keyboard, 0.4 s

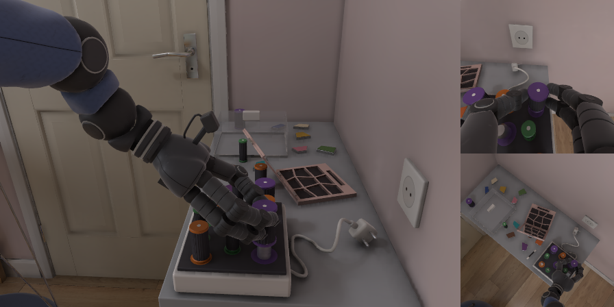R 36 313 471, 80 59 -8, -10 0 -100, 30, tips 0 -27 177, 15 26 178, -15 26 178. Base. Camera 441, -1 41 91, 100 3 0

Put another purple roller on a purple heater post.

> d1 f25 x15
